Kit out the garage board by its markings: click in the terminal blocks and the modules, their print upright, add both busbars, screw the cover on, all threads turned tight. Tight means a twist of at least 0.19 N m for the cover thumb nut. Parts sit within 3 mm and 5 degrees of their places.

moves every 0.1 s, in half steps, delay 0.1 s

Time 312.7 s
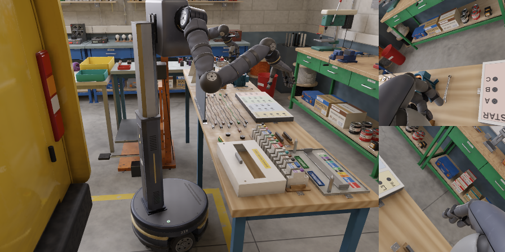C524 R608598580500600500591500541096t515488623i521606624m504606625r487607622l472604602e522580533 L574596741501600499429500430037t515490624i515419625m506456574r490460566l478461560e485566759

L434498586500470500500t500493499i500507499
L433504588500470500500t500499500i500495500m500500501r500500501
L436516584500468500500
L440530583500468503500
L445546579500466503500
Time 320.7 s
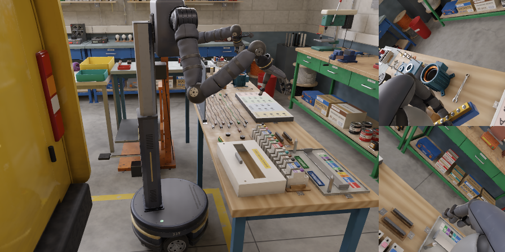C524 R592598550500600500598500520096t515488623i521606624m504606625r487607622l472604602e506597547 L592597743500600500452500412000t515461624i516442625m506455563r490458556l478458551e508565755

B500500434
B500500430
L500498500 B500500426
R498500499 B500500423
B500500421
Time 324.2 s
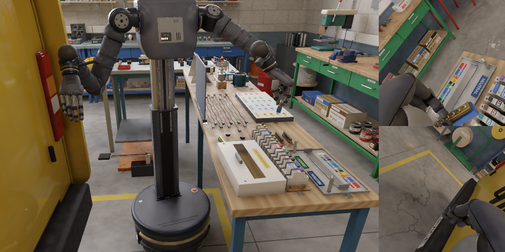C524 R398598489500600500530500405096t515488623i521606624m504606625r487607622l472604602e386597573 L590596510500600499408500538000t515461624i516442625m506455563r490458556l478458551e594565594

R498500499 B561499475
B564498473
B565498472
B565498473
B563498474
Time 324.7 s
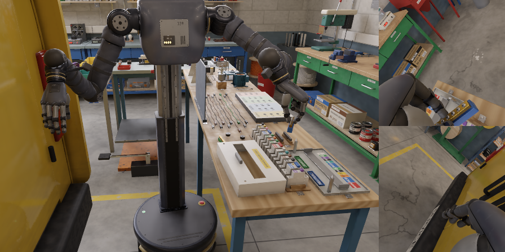C524 R394598464500600500521500402096t515488623i521606624m504606625r487607622l472604602e390597549 L587596465499600500412500547000t517462624i516443624m506455563r490457556l478458551e599564549

B559499476
B554499479
B546499480
Lt500488496 B537499483
R500498506 L499496507 B527500489
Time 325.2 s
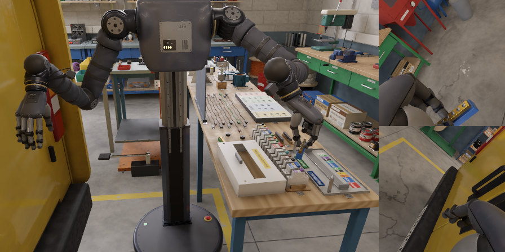C524 R388598441500600501512501401096t515488623i521606624m504606625r487607622l472604602e392597527 L580597424500600500416499555000t517462624i516443624m506455563r490457556l478458551e600564507

B517500494
B506500498
B500500506
B499500518
B500500531
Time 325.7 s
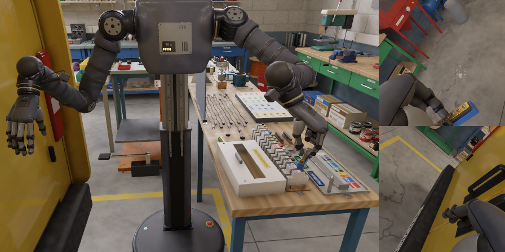C524 R387598435500600500510500401096t515488623i521606624m504606625r487607622l472604602e392597520 L579597415500600500417500556000t516462624i516443624m506455563r490457556l478458551e600564498

L504502498 B500500542
R505502494 B500500552
L504502501 B500500560
B500500567
R500496503 B500500572
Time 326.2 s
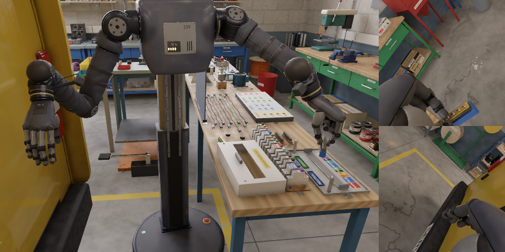C524 R408598420500600500527500404096t515488623i521606624m504606625r487607622l472604602e399597505 L601597434500600500409500542000t516462624i516443624m506455563r490457556l478458551e607564519

L500498503 B500500575
B500500576
B500500576
B500500573
B500500568
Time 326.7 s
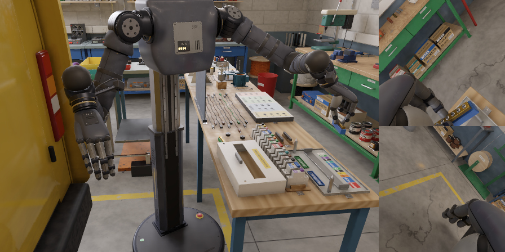C524 R449598404500600500553500415096t515488623i521606624m504606625r487607622l472604602e416597483 L630597472500600500401500514000t516462624i516443624m506455563r490457556l478458551e612564555

B500500562
B500500554
L497498497 B500500544
R497502500 B500500533
L498498496 B500500522
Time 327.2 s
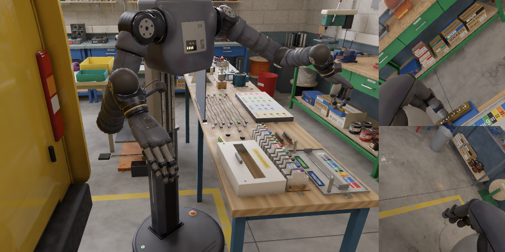C524 R483598400500600500571500429096t515488623i521606624m504606625r487607622l472604602e433597469 L644597507500600500400499492000t516462624i516443624m506455563r490457556l478458551e608564584

R496500499 B500500510
hold
hold
L498500499
hold
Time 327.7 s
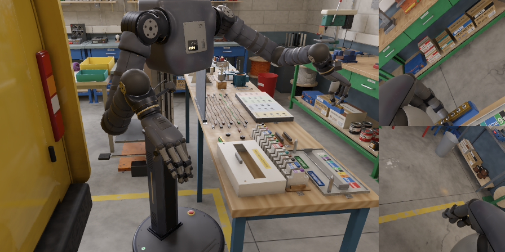C524 R489598400500600500573500432096t515488623i521606624m504606625r487607622l472604602e437597468 L646596513500600500401500488000t516462624i516443624m506455563r490457556l478458551e607564588

hold
L494518492
L486542480
L479566466500502500500
L474582457
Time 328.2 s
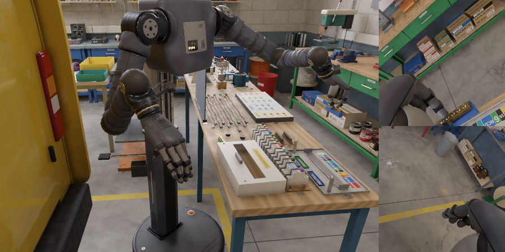C524 R489598400500600500573500432096t515488623i521606624m504606625r487607622l472604602e436597468 L644601511500600500401500488000t516462624i516443624m506455563r490457556l478458551e606567587

L471590454500502500500
L471590454
L470592456500502497500e474530459
L470590456
L470590456500502500500
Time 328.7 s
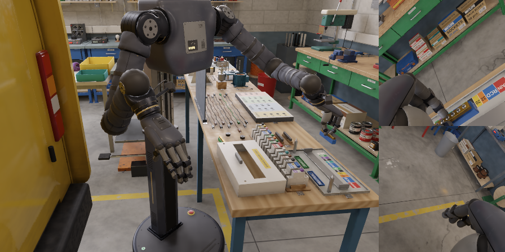C524 R489598400500600500573500432096t515488623i521606624m504606625r487607622l472604602e436597468 L637625498500600500401500490000t516462624i516443624m506455563r490457556l478458551e599576576

L469590453500504500500
L471590454
L474586459
L481570473
L490550487
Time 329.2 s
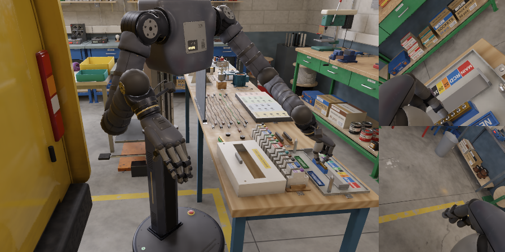C524 R489598400500600500573500432096t515488623i521606624m504606625r487607622l472604602e436597468 L629651486500600501400500492000t516462624i516443624m506455563r490457556l478458551e588584562

L497526497
hold
hold
hold
L500500500
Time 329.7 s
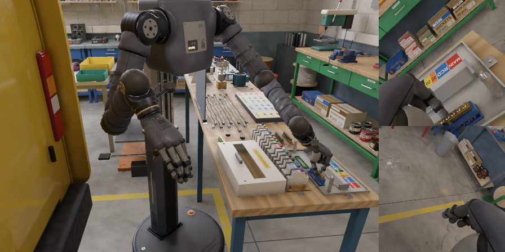C524 R489598400500600500573500432096t515488623i521606624m504606625r487607622l472604602e436597468 L627657484500600500400500492000t516462624i516443624m506455563r490457556l478458551e585585558

L500504503500502500500e506496505
L499506507
L500506506
L500510503
L500510500
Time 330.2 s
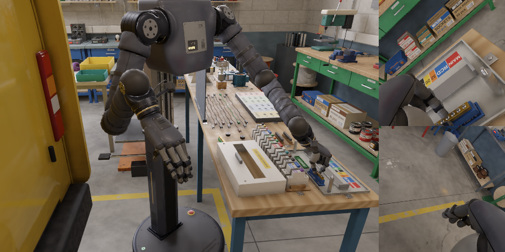C524 R489598400500600500573500432096t515488623i521606624m504606625r487607622l472604602e436597468 L627659485500600500400500492000t516462624i516443624m506455563r490457556l478458551e586585559

L499514502
L502512501
L500514503
L500518503
L499524504
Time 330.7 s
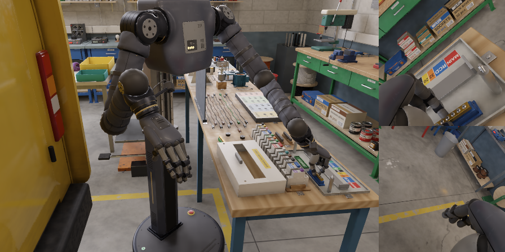C524 R488598400500600500573500432096t515488623i521606624m504606625r487607622l472604602e436597468 L627660485501600500400501492000t516462624i516443624m506455563r490457556l478458551e585585558

L497528503
L496532505
L496536505500500503500
L504504498502500501500
hold
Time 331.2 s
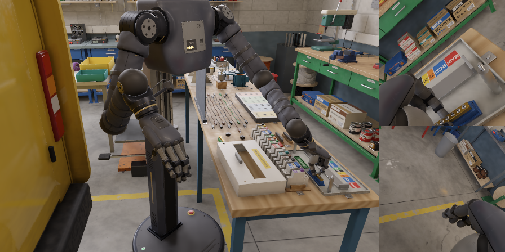C524 R488598401500600500573500432096t515488623i521606624m504606625r487607622l472604602e436597468 L627661485502600499400501492000t516462624i516443624m506455563r490457556l478458551e584586558

L506506500
L503504503499500502500t502486495i502509497
hold
hold
L503500503502500501500t501490497i501507498
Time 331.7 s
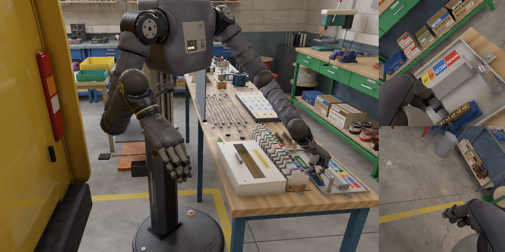C524 R488598400500600500573500432096t515488623i521606624m504606625r487607622l472604602e436597468 L627660485500600499400500492000t516462624i517443624m506455562r490457556l478458551e585586558

L502496501t500496499i500502499
L503494500t500501500i500499500
L502486501t500502500i500498500
L500466503t500503500i500497500
L495446506t500503500i500496500
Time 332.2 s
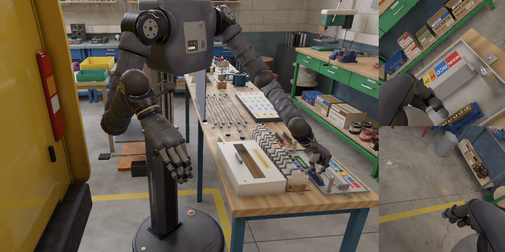C524 R488598400500600500573500432096t515488623i521606624m504606625r487607622l472604602e436597468 L627658485500600500400500492001t516465624i517442624m506455562r490457556l478458551e585586559

L479432519t499514500i499487501m500501505r500501502l501502503
L460430534500498500500i499489501m500501506r500502506l500501503
L442448553i499491501m500500506r500501504l501502505e512504563
L429472565502496501500m500500506l500501502e502508565
L423492571502496501500i499498500m500500505r500500502l500500502e489516565
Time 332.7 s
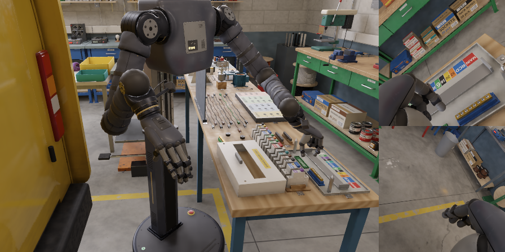C524 R489598400500600500573500432096t515488623i521606624m504606625r487607622l472604602e436597468 L617642494500600499400500491021t515478624i516429625m506456569r490459561l478460555e589585571

L420502571502496501500m500501504l500500502e484518562
L420506571502496501500m500500502r500500502e481516560
L422506570r500500502e479512558
L422506570502496501500m500500501r500500502l500500502e476512556
L420506571r500500502e476510553
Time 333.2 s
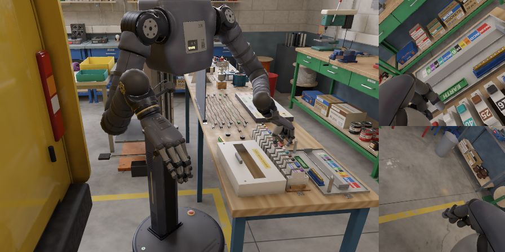C524 R489598400500600500573500432096t515488623i521606624m504606625r487607622l472604602e436597468 L596642513500600500401500488022t515479624i515427625m506456574r490459564l478460558e585589589

L422504570500496500500l501500501e474508552
L422504570500496500500r500501501l501501501e474508549
L422504570502496501500e471506546
L423504568502496501500r500501501e469504545
L423504568e468504544
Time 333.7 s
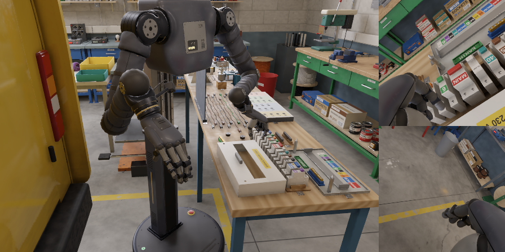C524 R489598400500600500573500432096t515488623i521606624m504606625r487607622l472604602e436597468 L574643533500600500401500484022t515479624i515427625m506456574r490460566l479461560e578592603

L422506570502496501500e467504545
L422504570e465500544
L423504568500496500500e459500544
L424510567500496500500e453500546
L431516562e443498548
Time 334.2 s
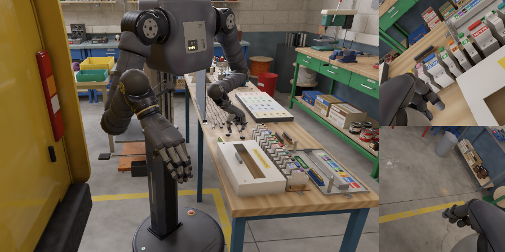C524 R489598400500600500573500432096t515488623i521606624m504606625r487607622l472604602e436597468 L553644552500600500402500480022t515479624i515427625m506456574r490460566l479461560e568592615

L454526542502498501500e446498541
L477534520e458500525
L493524505500498500500
hold
L501502498
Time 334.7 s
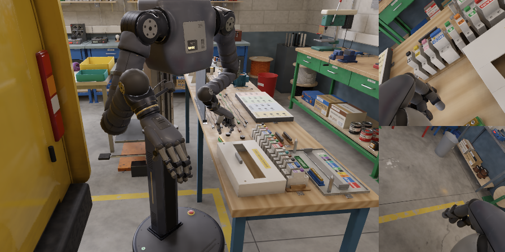C524 R488598400500600500573500432096t515488623i521606624m504606625r487607622l472604602e436597468 L544650559500600500402500479022t515479624i515427625m506456574r490460566l479461560e556592624

hold
L499502502t500496500i500504500
L495512506500498500500t500495500i500505500e482500508
L492526509500496500500e467500514
L489534509500494500500t500496500i500505500
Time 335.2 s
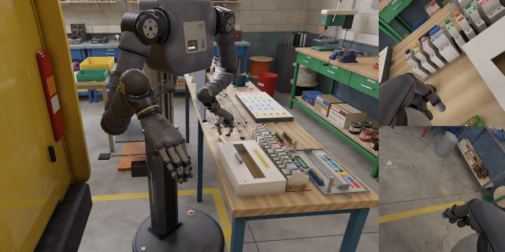C524 R489598400500600500573500432096t515488623i521606624m504606625r487607622l472604602e436597468 L543652560499600500403499478017t515475624i515431625m507456574r490460566l479461560e555592625

L488536511t500496500i500505500
L492532509500498500500t500496500i500505500
L497526503t500496500i500505500
L501518498t500496500i500505500
L501508498t500496500i501505500
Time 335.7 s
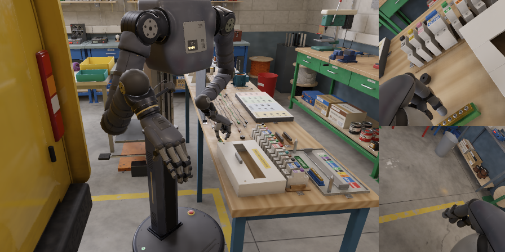C524 R488598400500600500573500432096t515488623i521606624m504606625r487607622l472604602e436597468 L541661562499600500403500475008t515470624i515437625m507456574r490460566l479461560e550592626

L500502500t500496500i501505500
Lt500496500i501505500
Lt500496500i500501500
Lt500496499i500505498r500500499l500500499
Lt500494498i501508497m500500497r500499498l500499498
Lr500500497l501500497
